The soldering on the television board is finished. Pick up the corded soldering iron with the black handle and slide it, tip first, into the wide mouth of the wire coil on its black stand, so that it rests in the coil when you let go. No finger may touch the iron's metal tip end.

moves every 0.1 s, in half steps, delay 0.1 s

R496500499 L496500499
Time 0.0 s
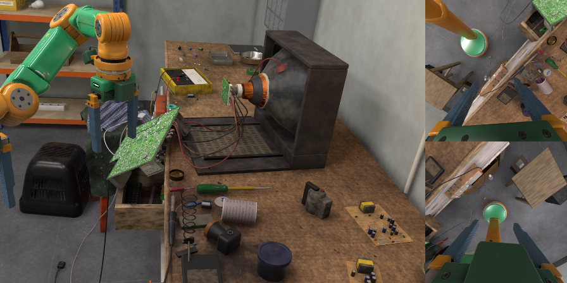C528 R422603381501600500438500422080e387558346 L459608451501600499563500578080e427559490

L498500500500498500500
L498500500500492500500
L502500502500484500500
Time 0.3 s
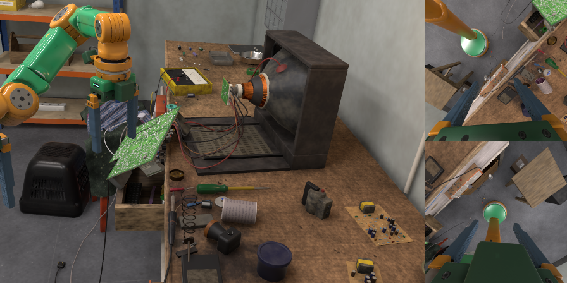C528 R422603381500600500438500422080e387558346 L459608450500600499562500578080e427559490

L503502503498476502500
L507504504498464502500
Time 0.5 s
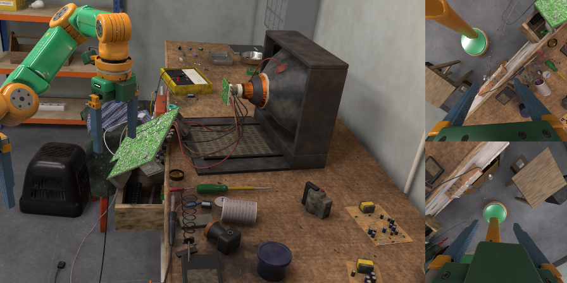C528 R422603381500600500438500422080e387558346 L459608451500600499558500582080e427558490

L511508507498454502494
L514512509498450502500
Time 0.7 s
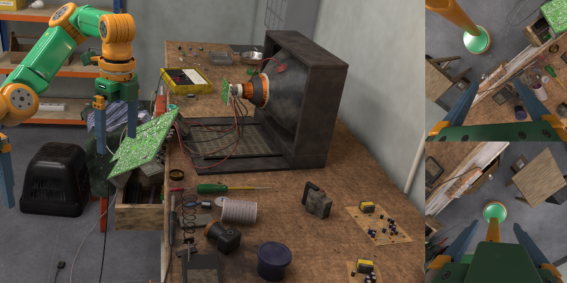C528 R422603381500600500438500422080e387558346 L460609451499600498547502588080e427558490

L519516508498448502487
L523520509498446500500
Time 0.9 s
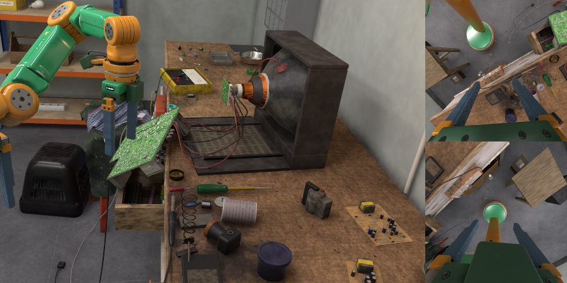C528 R422603381500600500438500422080e387558346 L462610452499600497530503595074e427557490

L522524511496446499491
L522526511496446499500
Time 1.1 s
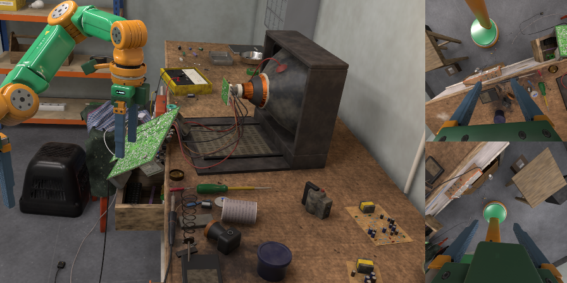C528 R422603381500600500438500422080e387558346 L465612453499600496510504599065e427557489

L524528511496446499491
L525532510496446499500
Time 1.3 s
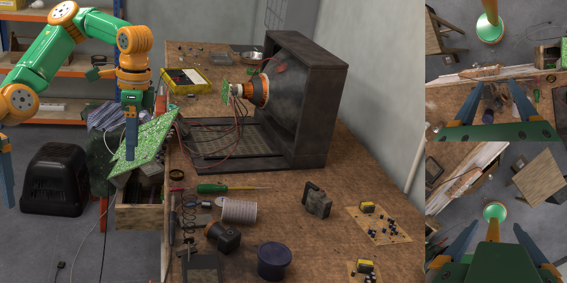C528 R422603381500600500438500422080e387558346 L467615455499600494490506599056e427557489

L523536509496446499492
L523538509497446497500
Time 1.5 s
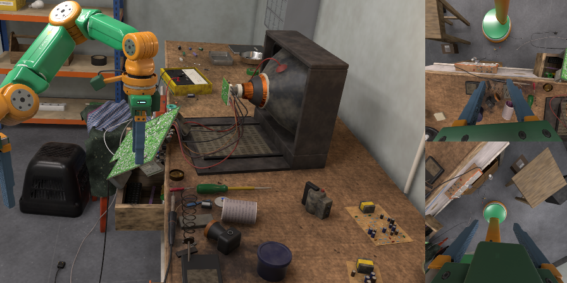C528 R422603381500600500438500422080e387558346 L470619456500600492470507595047e427557489

L523540509497446497488
L521542507497446497500e510496492
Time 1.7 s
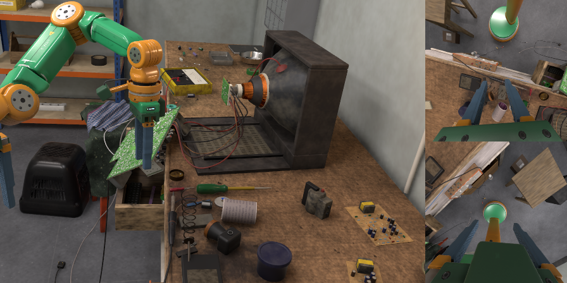C528 R422603381500600500438500422080e387558346 L473623457502600491452509587039e428557489

L523546507497446495500
L521548507497448495500
